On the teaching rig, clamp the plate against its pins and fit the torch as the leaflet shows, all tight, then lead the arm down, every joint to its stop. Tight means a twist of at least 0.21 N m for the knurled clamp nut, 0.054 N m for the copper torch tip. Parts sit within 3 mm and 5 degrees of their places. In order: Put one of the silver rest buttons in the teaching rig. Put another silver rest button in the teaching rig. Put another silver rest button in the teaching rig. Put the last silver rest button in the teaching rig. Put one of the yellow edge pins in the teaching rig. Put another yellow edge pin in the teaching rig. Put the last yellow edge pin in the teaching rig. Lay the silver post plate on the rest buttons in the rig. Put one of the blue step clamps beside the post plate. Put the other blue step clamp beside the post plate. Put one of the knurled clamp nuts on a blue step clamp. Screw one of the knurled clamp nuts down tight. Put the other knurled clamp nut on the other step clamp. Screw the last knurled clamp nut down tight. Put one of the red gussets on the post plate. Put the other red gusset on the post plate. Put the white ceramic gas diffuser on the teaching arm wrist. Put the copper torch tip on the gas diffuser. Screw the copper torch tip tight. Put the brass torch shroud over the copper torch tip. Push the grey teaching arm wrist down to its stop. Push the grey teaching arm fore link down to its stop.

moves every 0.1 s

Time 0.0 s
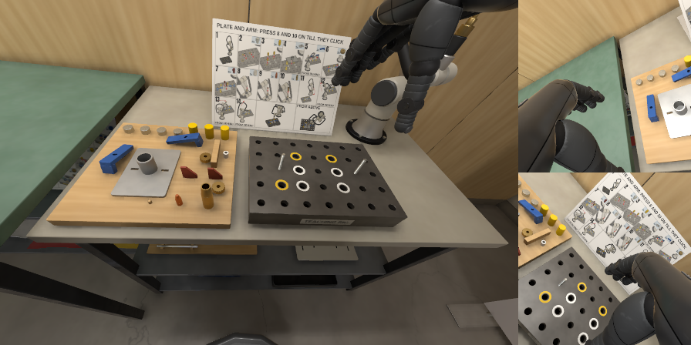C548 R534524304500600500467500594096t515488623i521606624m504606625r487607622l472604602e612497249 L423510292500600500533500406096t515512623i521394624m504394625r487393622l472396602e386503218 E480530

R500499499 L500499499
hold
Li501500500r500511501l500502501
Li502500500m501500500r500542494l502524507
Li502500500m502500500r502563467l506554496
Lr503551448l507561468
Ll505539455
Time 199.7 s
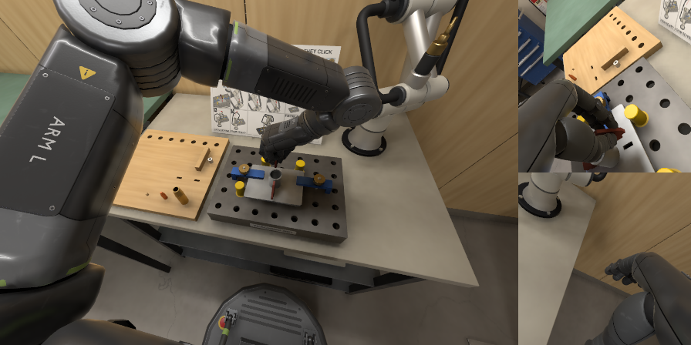C553 R613562271500600500537500593096t515488623i521606624m504606625r487607622l472604602e619529173 L504591325494600501598506480000t515460625i524446626m506445625r490458556l478458551e461517306 E512544

L500517500e502514506
L499508499e500509504
L499502499500500499500
hold
hold
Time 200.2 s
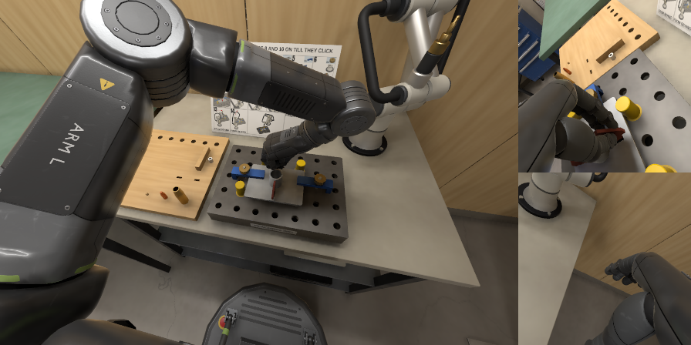C554 R613562271500600500537500593096t515488623i521606624m504606625r487607622l472604602e619529172 L505595324494600501598506481000t515460625i524446626m506445625r490458556l478458551e462521307 E512544

hold
hold
hold
L498498499
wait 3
L498501499499500497500
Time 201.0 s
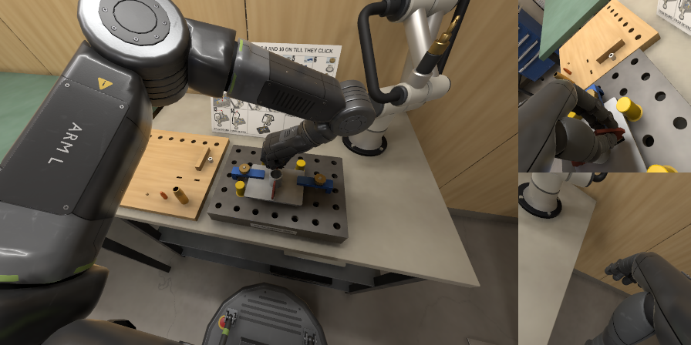C554 R613562271500600500537500593096t515488623i521606624m504606625r487607622l472604602e619529172 L505595324495600501598505480000t515460625i524446626m506445625r490458556l478458551e461521307 E512544

L497502498497499494500
L496503498497499493500
L497502499497499495500
L498502499499499497500
L499502499
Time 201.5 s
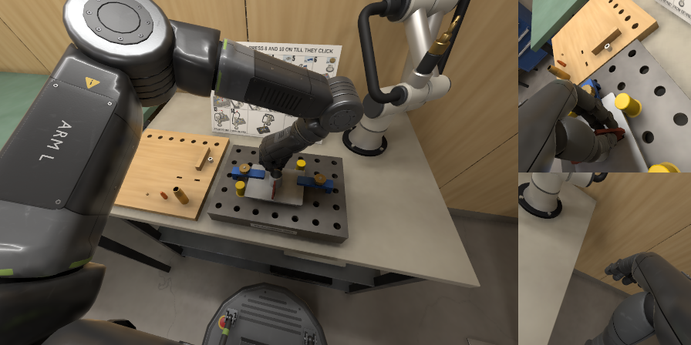C554 R613562271500600500537500593096t515488623i521606624m504606625r487607622l472604602e619529172 L504597324503600497598496482000t515460625i524446626m506445625r490458556l478458551e457521308 E512544

L498501499
L497500500
L496500500
L496500500500500501500
L499500500500500504500
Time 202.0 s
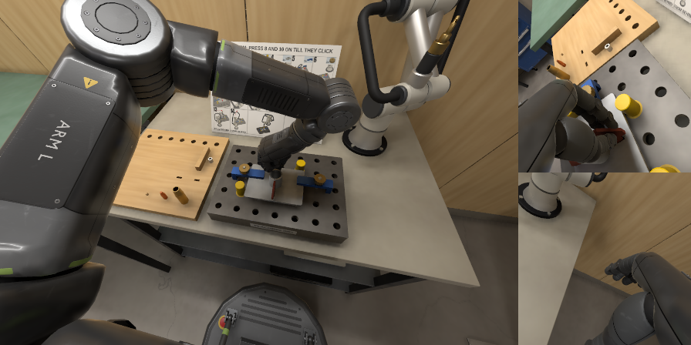C554 R613562271500600500537500593096t515488623i521606624m504606625r487607622l472604602e619529172 L503597324503600497598497482000t515460625i524446626m506445626r490458556l478458551e456521309 E512544

L502501499501500507500
hold
L501500499
hold
hold
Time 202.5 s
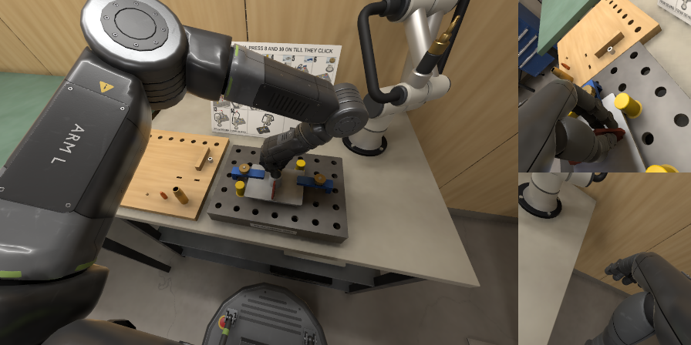C554 R613562271500600500537500593096t515488623i521606624m504606625r487607622l472604602e619529172 L504598324497600498598503482000t515460625i524446626m506445626r490458556l478458551e460522308 E512544

hold
L501500499501500503500
L502501498501500506500i497511495r500499500e512508499
L502503498
L500503499e502511503
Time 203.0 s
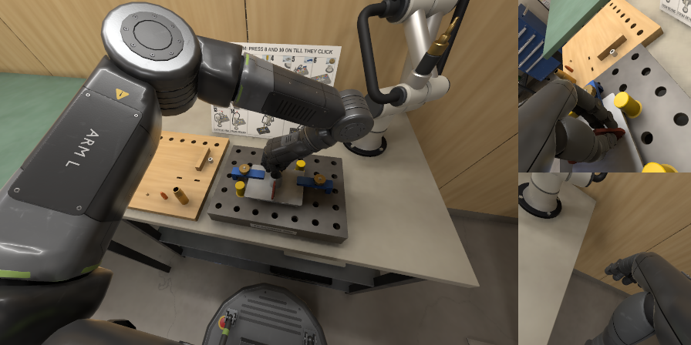C553 R613562271500600500537500593096t515488623i521606624m504606625r487607622l472604602e619529172 L505599324491600499598508482000t515460624i524446626m506445626r490457556l478458551e463525308 E512544

L499502499
hold
L499500499
hold
hold
L499499499t501491497i499505498m500505498
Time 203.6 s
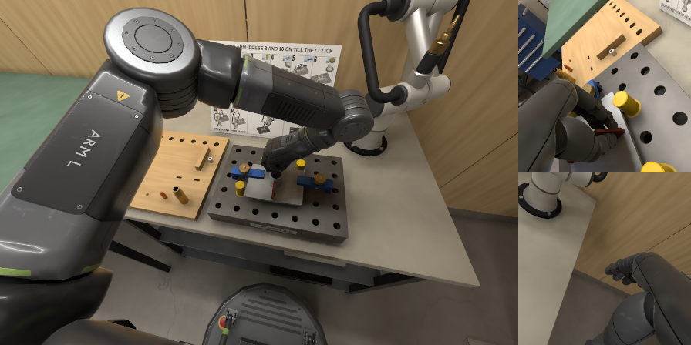C554 R613561271500600500537500593096t515488623i521606624m504606625r487607622l472604602e619529172 L505599324492600499598508482000t515460624i524446625m506445625r490457556l478458551e463526309 E512544

L499498499t500501500i500501500m500501500
L499497499i500499500m500499500
L499496499t500501500i500498500m500498500
L499491499t500501500i500498500m500498500
L498485500500501500500t500502500i500497500m500497500
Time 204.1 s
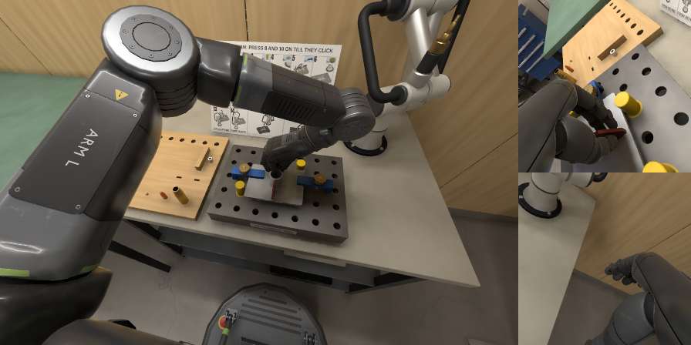C554 R613561271500600500537500593096t515488623i521606624m504606625r487607622l472604602e619529172 L505597323492600498598508482004t515463625i524443626m506443626r490457556l478458551e462525308 E512544

L494476502500505500500t500508500i500493500m500492500r500501502l500501503e494480495
L487471505500511500500t500510500i500491500m500491500r500502506e486474494
L472476510500524499500r500501505l501502506e464473497
L458487516500538498500l500501503e441478500
L449494520499546497500r500500502l500500503e424484498
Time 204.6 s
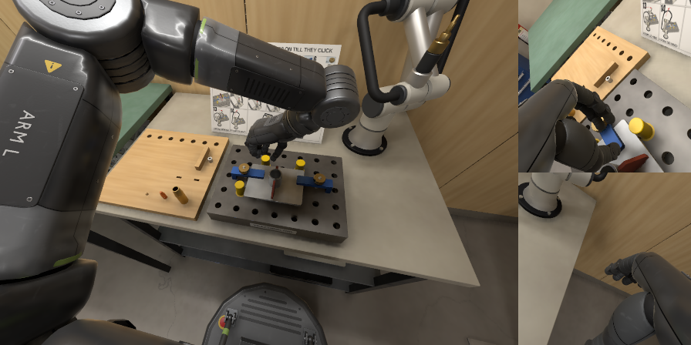C553 R613562271500600500537500593096t515488623i521606624m504606625r487607622l472604602e619529173 L495587328493600501587507452024t515473625i524434626m506433626r490458562l478460556e447515307 E512544

L447497520499547497500r500500502l500500502e416491492
L448499519499547498500e410498484
L449498520499548498500m501500499r500500502e405509475
L450499519499548499500l500500501e405519466
L450501519498546499500e411528458
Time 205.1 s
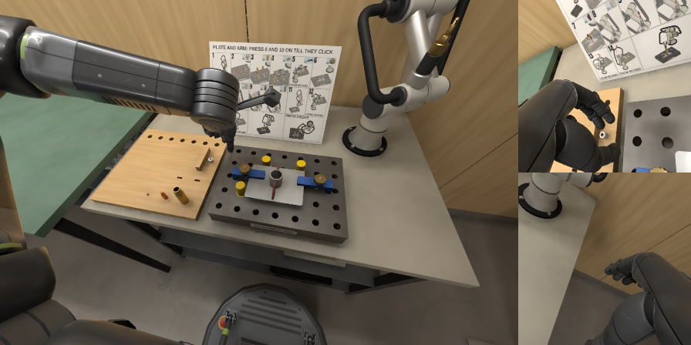C553 R613562271500600500537500593096t515488623i521606624m504606625r487607622l472604602e619529173 L470587339498600502522502403024t515473625i524434626m506433625r490459564l478460558e402516298 E512544

L453509518498543499500r500501501e426534457
L456520518498540499500e444537462
L468530514500529499500r500501501l501501501e465536476
L484537507500514499500e484532493
L495534502e495523503
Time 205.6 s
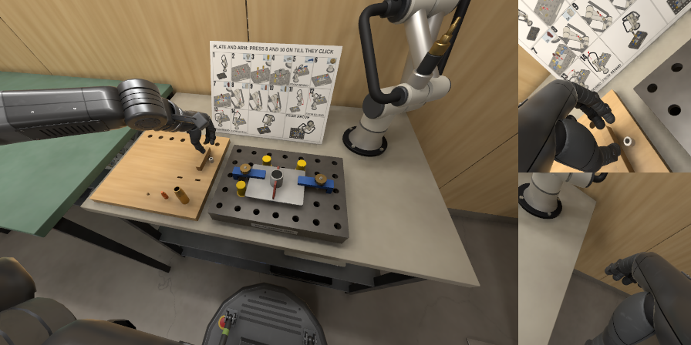C553 R613561271500600500537500593096t515488623i521606624m504606625r487607622l472604602e620529172 L453596345500600500467500406024t515473625i524434626m507433625r490460566l479461559e378533283 E512544

L499525501e501514504
L500513501
hold
hold
hold
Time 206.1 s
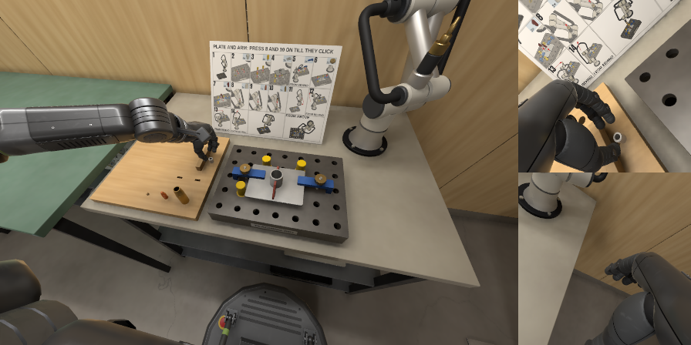C553 R613562271500600500537500593096t515488623i521606624m504606625r487607622l472604602e620529172 L453605346500600500466500406024t515473625i524434626m507433625r490460566l479461560e378536284 E512544

hold
hold
L500500500
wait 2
L500503500
L499508500
L499514500
L499517500
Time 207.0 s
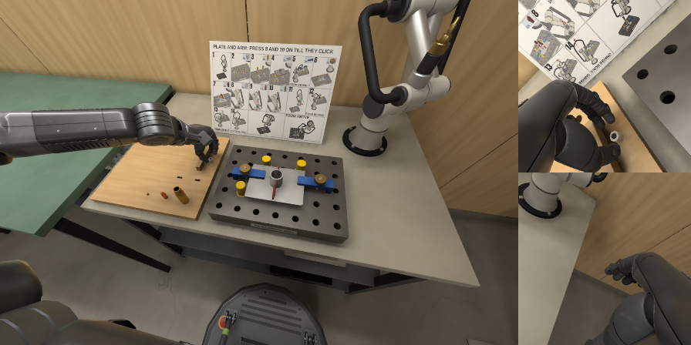C553 R613562271500600500537500593096t515488623i521606624m504606625r487607622l472604602e620529172 L453608346500600500466500406024t515473625i524434626m507433625r490460566l479461560e378538285 E512544

L499514500
L500508500
L500503500
hold
hold
Lt500496499i500504499m500502500
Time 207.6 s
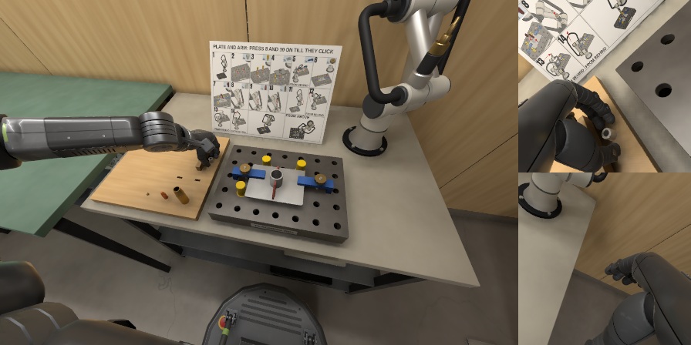C553 R613562271500600500537500593096t515488623i521606624m504606625r487607622l472604602e620529172 L453613346500600500466500406024t515473625i524434626m507433625r490460566l479461560e378539286 E512544

Lt500493499i500507499m500504500
Lt500494500i500506500m500504501
Li500504500m500505500
Lt500497500i500504500m500505500
Lt500496500i500505500m500506500
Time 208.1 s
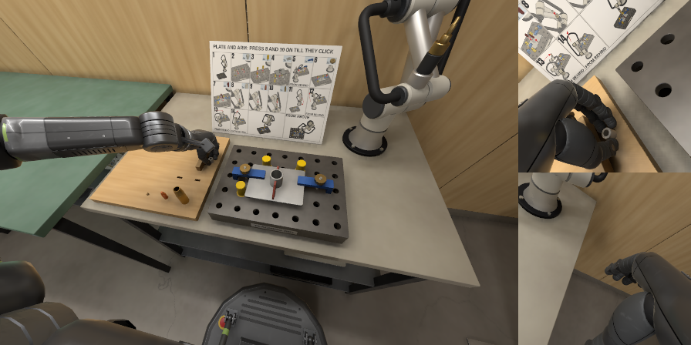C553 R613562271500600500537500593096t515488623i521606624m504606625r487607622l472604602e620529172 L453613346500600500466500406011t515467625i524441625m507440625r490460566l479461560e378539286 E512544

Lt500495500i500505500m500505500
Lt500500499i500505500m499500500
Lt501496498i499501499m499502498
Lt501491497i498502499m499504498r500500498l500500498
L499499499t501490497r500500497
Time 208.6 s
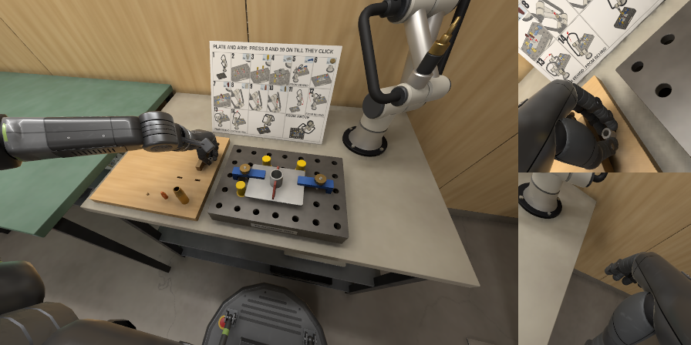C553 R613562271500600500537500593096t515488623i521606624m504606625r487607622l472604602e620529172 L453613346500600500466500406007t515466624i524445626m506442625r490460566l479461559e378539286 E512544

L499496499i499503499l501500497
L500490500t501493498i499505498m500504498r500500497
L500480500r500500497l501499497
L500471500500499500500t500494498m500505498
Re500500499 L500460499t500493498r500500497l500500498e498485494
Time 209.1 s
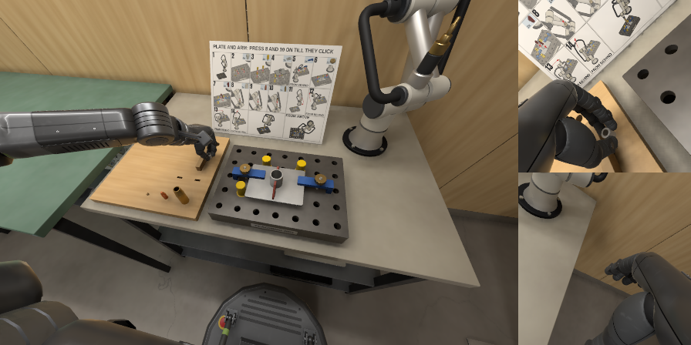C553 R613562271500600500537500593096t515488623i521606624m504606625r487607622l472604602e620529172 L452606346500600500467500406006t515464624i523444625m506442625r491460561l479460555e377537284 E512544

L500450498500498500500i500503499l500500498e498482492
L499444496500496500500e499482492
L499443494499494501500t501492498r499499498l500499498e499482493
L499443493499493501500t501491497i499504498e501480494
L499445492500492500500t501490497m500505498e503480495
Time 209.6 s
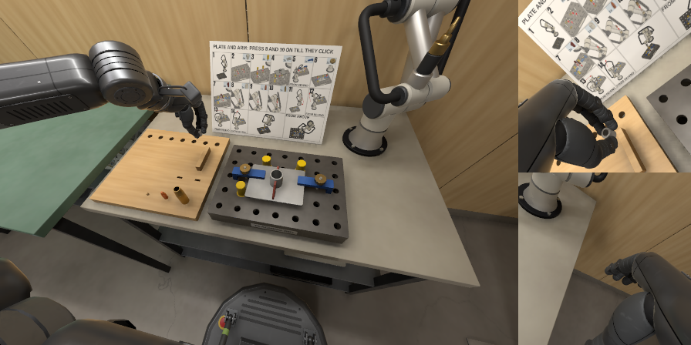C553 R613562271500600500537500593096t515488623i521606624m504606625r487607622l472604602e620529172 L452579344500600500474500403006t515464624i524445625m506442625r490459558l479460552e377528281 E512544

L498453493500493500500t501489497r500499499l500499499e503484496
L498462494500494500500i499505498m500506497e504485497
L499475496499496500500r500499499l500499499
L500483498r500499499
L499492500500499500500
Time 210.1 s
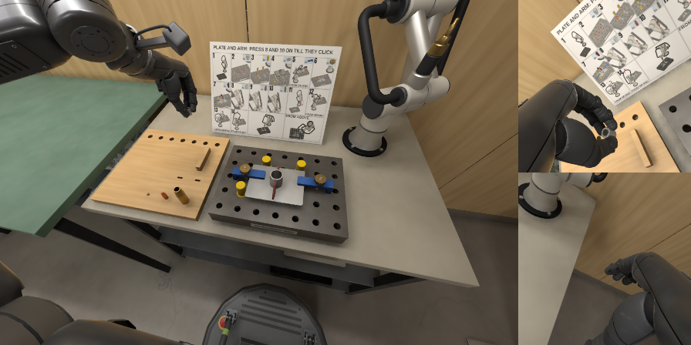C553 R613562271500600500537500593096t515488623i521606624m504606625r487607622l472604602e620529173 L452562341500600500483500401005t515464624i524445625m506442625r490458556l478458551e378522279 E512544

L499497500
hold
hold
R500497500 L500498500
R499493499e499492498 L500493499e500502503
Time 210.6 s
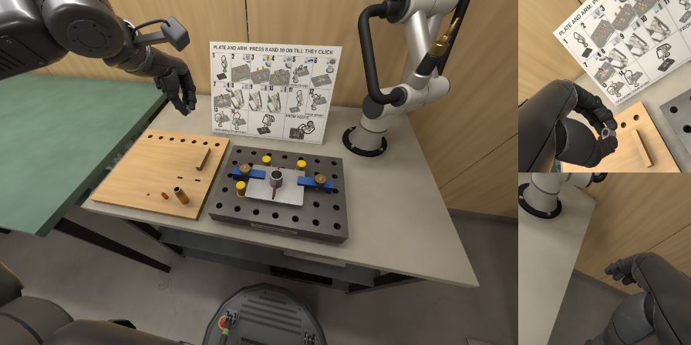C553 R613561271500600500537500593096t515488623i521606624m504606625r487607622l472604602e620529173 L452561341500600500483500401005t515464624i524445625m506442625r490458556l478458551e378522279 E512544

R499487499e499484497 L499486499e500501504
R499480499501500500500e500478497 L498480499e500496503
R499475499e502477499 L499476499e501491503
R500472499e503476500 L500472499e502487503
R500472499e504477502 L500472500e503485502
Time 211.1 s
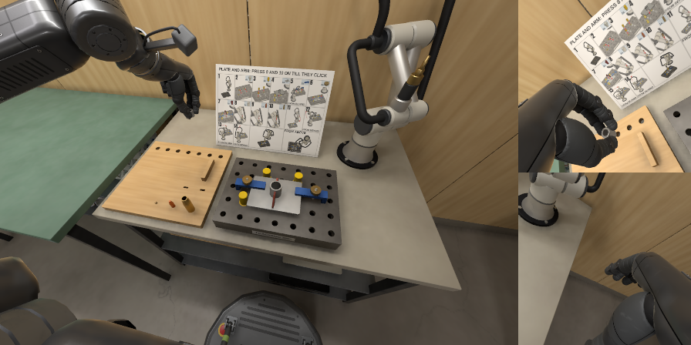C550 R615562277500600501537499593096t515488623i521606624m504606625r487607622l472604602e621531178 L453561347500600500483500401005t515464624i524445625m506442625r490458556l478458551e380531287 E512544

R500473500e504477502 L500473501e503483500
R500474501e504478502 L499475501501500500500e502482500
R500475501e503478502 L499476500e502482499
R499478501e503479501 L499478500e502483500
R499477500e503480502 L500477501e503483501
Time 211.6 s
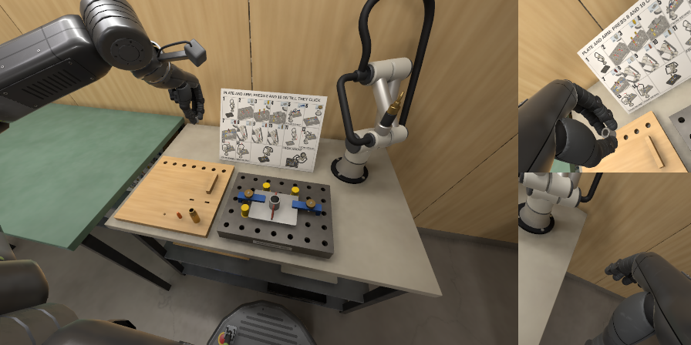C548 R616564283500600501537499593096t515488623i521606624m504606625r487607622l472604602e624534185 L454563353500600501483501401005t515464624i524445625m506442625r490458556l478458551e382537293 E512544

R500476501e503479502 L500477501e503482501
R500476501e502478502 L500477501e503481501
R500476501e502479502 L500477501e503483501
R499477501e502480502 L500477501499500500500e503483501
R499479501e502480502 L499480500e503485501
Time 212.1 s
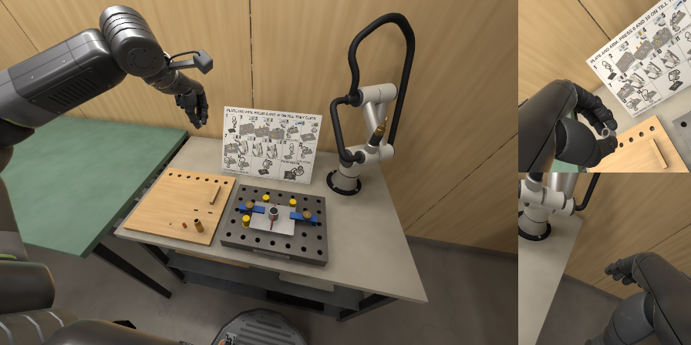C546 R617565288500600501537499593096t515488623i521606624m504606625r487607622l472604602e627537190 L456564358500600500483500401005t515464624i524445625m506442625r490458556l478458551e384541298 E512544

R499478501e502479502 L499479501e502485501
R500476501499500500500e501478502 L500477501e502484503
R500479500e501479501 L500479501e503487503
R500482500e500479500 L500482500e503489503
R499483501e500478498 L499484501e502491502
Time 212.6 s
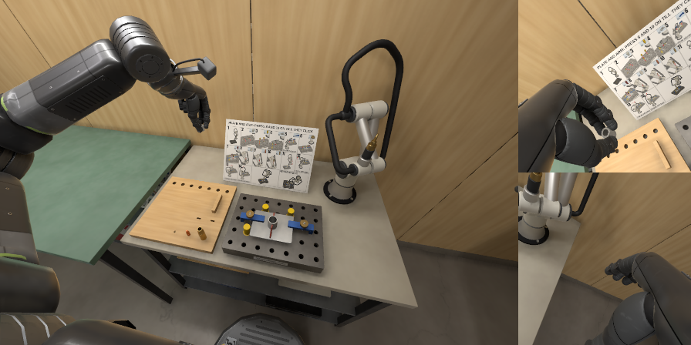C544 R617567290500600500537500593096t515488623i521606624m504606625r487607622l472604602e628538193 L456566360500600500483500401005t515464624i524445625m506442625r490458556l478458551e386546301 E512544

R499488501e499481498 L499489501e503496503
R499494500 Li499504499r500499500e502504503
hold
hold
hold
hold
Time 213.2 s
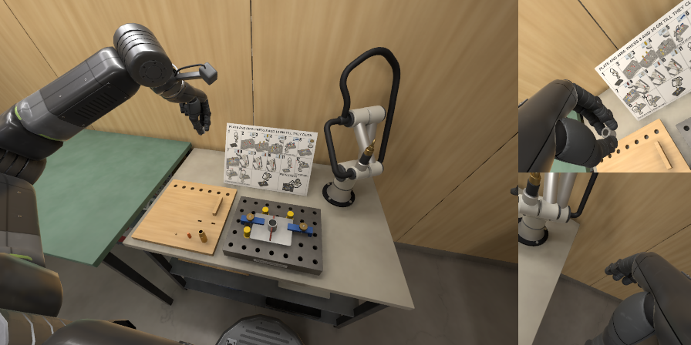C544 R617568290500600500537500593096t515488623i521606624m504606625r487607622l472604602e627536193 L456568361500600500483500401005t515464624i524444625m506442625r490457556l478458551e387550302 E512544

hold
B501498497
B502493487
B504484473
B507475458
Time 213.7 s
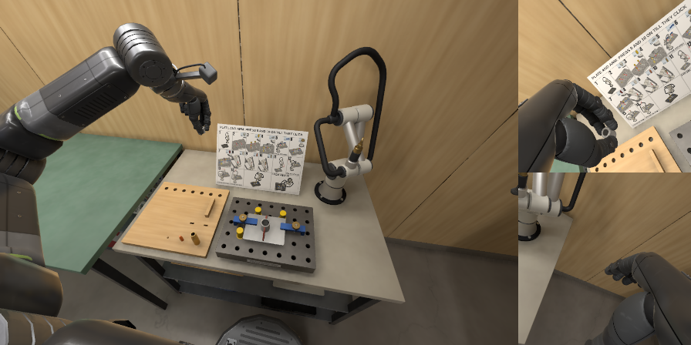C544 R618568290500600500537500593096t515488623i521606624m504606625r487607622l472604602e629536193 L457568361501600500483500401005t515464624i524444625m506442625r490457556l478458551e389549302 E512544

B509468447
B510463437
L502499500 B510459430
B510458428
B510459430
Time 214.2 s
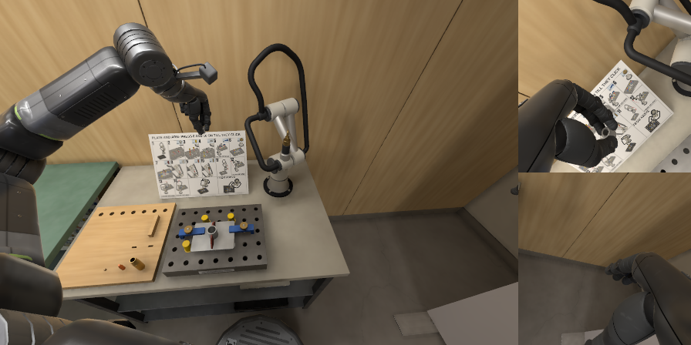C544 R617569290500600500537500593096t515488623i521606624m504606625r487607622l472604602e627536192 L456568361500600500483500401005t515464624i524444625m506442625r490457556l478458551e387549302 E512544

R498498498 B510461433
B509465441
B507472452
B506479464
B504488479
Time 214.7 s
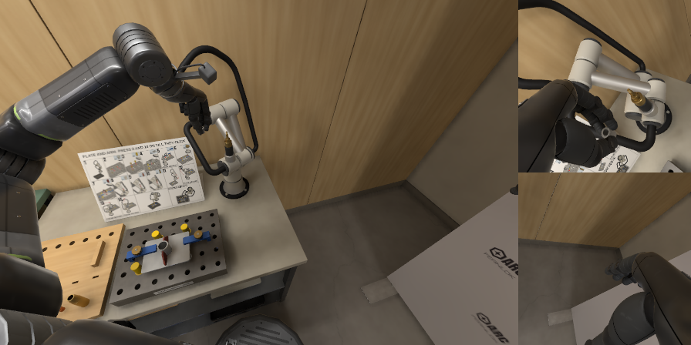C544 R617569291499600500537500593096t515488623i521606624m504606625r487607622l472604602e625537194 L455567361499600500483500401005t515464624i524444625m506442625r490457556l478458551e384549301 E512544

hold
hold
hold
hold
hold
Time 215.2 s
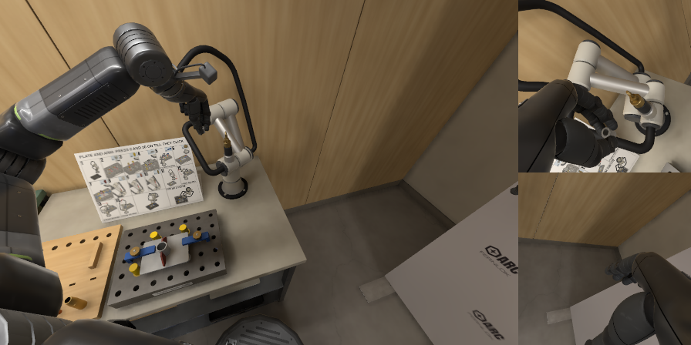C544 R618568290500600500537500593096t515488623i521606624m504606625r487607622l472604602e628537193 L456568361500600500483500401005t515464624i524444625m506442625r490457556l478458551e388549302 E512544

hold
hold
hold
hold
L500500503
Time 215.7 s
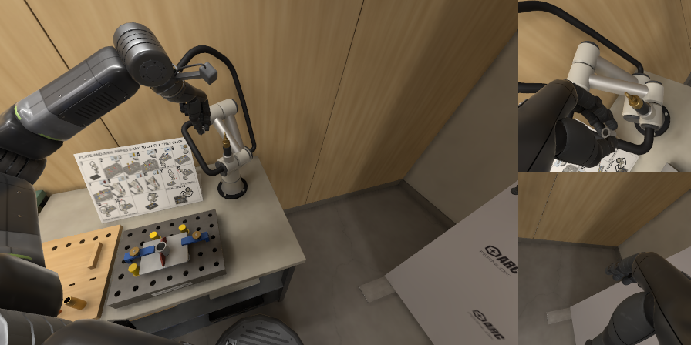C544 R617568290500600500537500593096t515488623i521606624m504606625r487607622l472604602e627537193 L456568361500600500483500401005t515464624i524444625m506442625r490457556l478458551e387549302 E512544

L504501506
L510503512501500501500
L514504519502500501500
L520504527502501501500t500490497
L523504532501502501500
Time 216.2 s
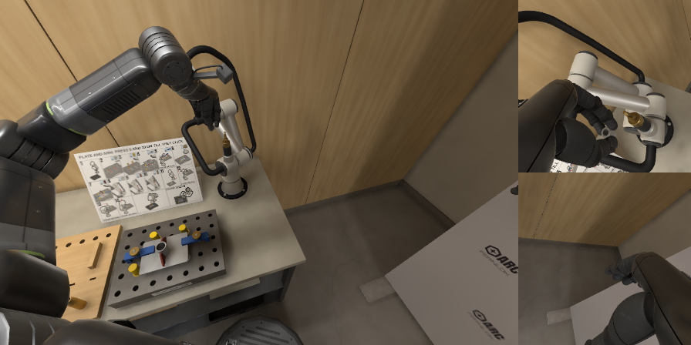C544 R617568290500600500537500593096t515488623i521606624m504606625r487607622l472604602e627537193 L463569370499600502482502402005t515464624i524445625m506442625r490457556l478458551e393550308 E512544

L521507528
L514512519501501500500
L506512510
L500510503
L498505499
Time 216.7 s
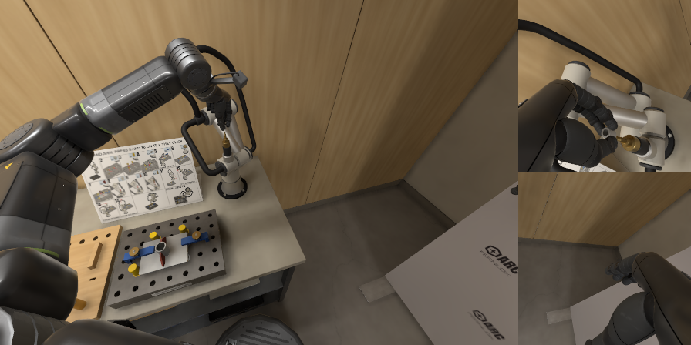C544 R617568290500600500537500593096t515488623i521606624m504606625r487607622l472604602e627537193 L468575377498600502481502402005t515464624i524445625m506442625r490457556l478458551e400552312 E512544

hold
hold
hold
L499502500500500499500
L498504499500500498500
L498504499500500498500
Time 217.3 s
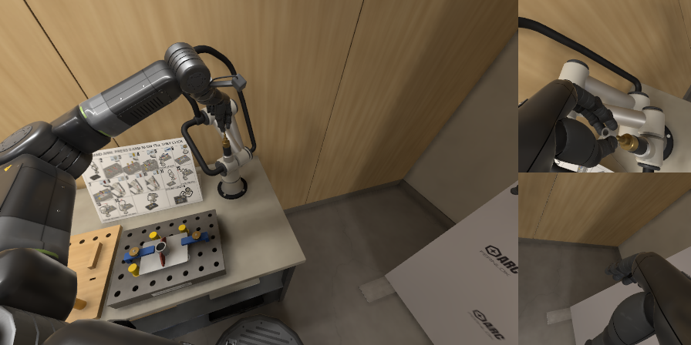C544 R617568290500600500537500593096t515488623i521606624m504606625r487607622l472604602e627537193 L468576377500600503481503402005t515464624i524445625m506442625r490457556l478458551e399553312 E512544

L498503499
L499503500
L499504500
L500505500
L499506499
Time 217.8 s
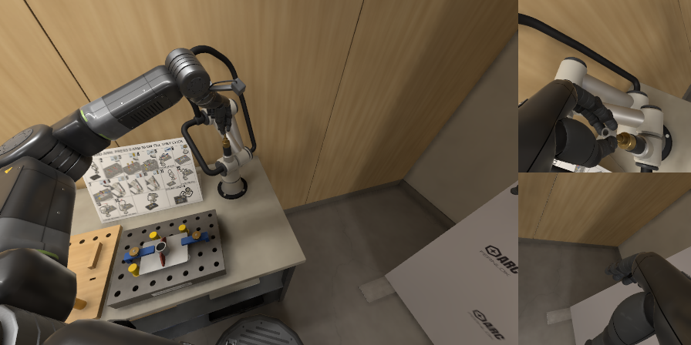C544 R617568290500600500537500593096t515488623i521606624m504606625r487607622l472604602e627537193 L468578377500600503481503402005t515464624i524445625m506442625r490457556l478458551e399554311 E512544

L499507499
L499508500
L499508500
L499507500
L499505500e497499498
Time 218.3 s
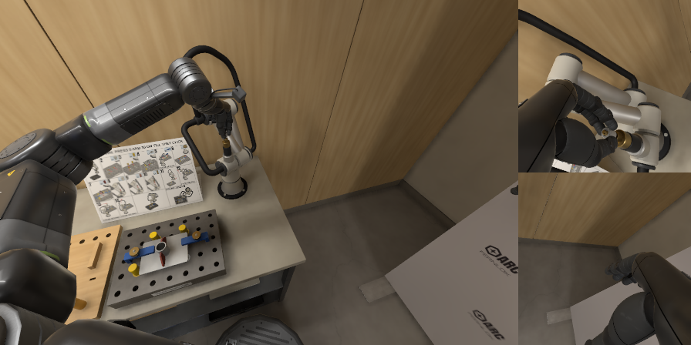C544 R617568290500600500537500593096t515488623i521606624m504606625r487607622l472604602e627537193 L468582377500600503481503402005t515464624i524445625m506442625r490457556l478458551e398556311 E512544

L499504500
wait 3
Lt500495499i499502500m500503499
Lt500499500i500500501m500501500
Lt500501500i500499500m500499500
Lt500501500i500498500m500498500
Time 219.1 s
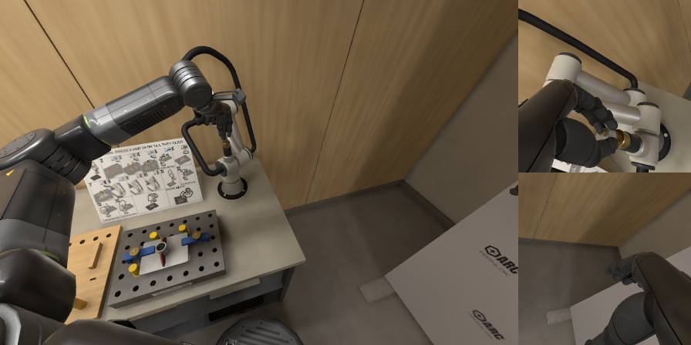C544 R617569290500600500537500593096t515488623i521606624m504606625r487607622l472604602e627536193 L468583377500600503481503402008t514466625i524444626m506441625r490457556l478458551e398556311 E512544

Lt500502499i500497499m500498499
Lt500503500i500497500m500497500
Lt500506500i500493500m500494500r500501502l500501503
Lt501504500m500496500r500502506
Lr500501505l501502506
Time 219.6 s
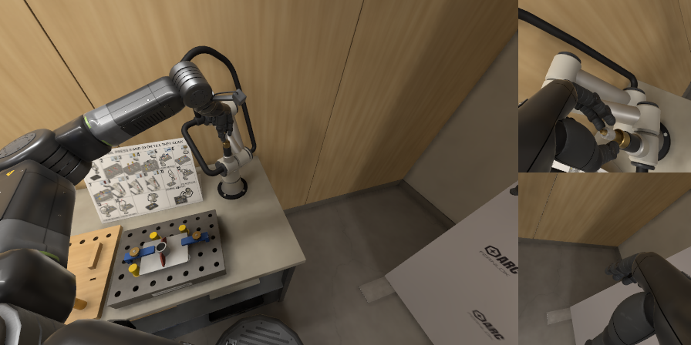C544 R617569290500600500537500593096t515488623i521606624m504606625r487607622l472604602e627536193 L468584377500600503481503402020t515471624i524436625m506435625r490459560l478459554e398556311 E512544

Lr500501503
L499494499r500500502l500500503
L499485499r500500502l500500502
L498483497499500500500r500500502l500500502
L497490492498501501500r500500502
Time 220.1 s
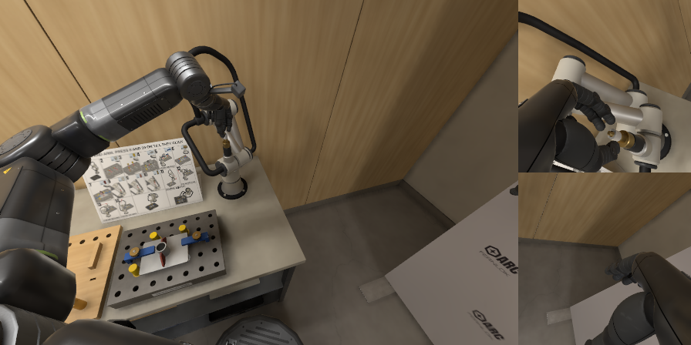C544 R617569290500600500537500593096t515488623i521606624m504606625r487607622l472604602e627536193 L468579376500600502481502402020t515471624i524436626m506436625r490459564l478461559e398554311 E512544

L497499490497501501500r500500502
L498503493
L499505497r500501501
L499505500r500501501
L499506500m500499501
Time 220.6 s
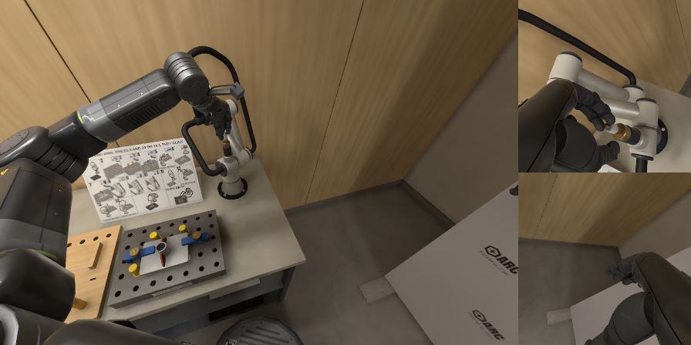C544 R617569290500600500537500593096t515488623i521606624m504606625r487607622l472604602e627536193 L467580374500600500480500402020t515471624i524436625m506436624r490460566l479460559e398554311 E512544

L499508500
L499510499
L499512499m501498502
L499513499m501497503
Li500499500
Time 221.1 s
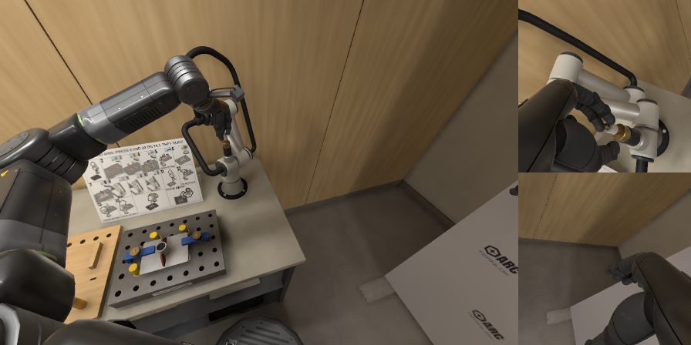C544 R617569291500600500537500593096t515488623i521606624m504606625r487607622l472604602e627536193 L467581375500600502480502402019t515471624i524436625m506438623r490460566l479460559e397555311 E512544

L499512499m501496504
Li499499500m501495504
Lm501494505
hold
Lm500493505
L499511499t500501500i500499500m500492505
L499503499m500491506
L498493499i501499500
L495479497498498500500m500491505
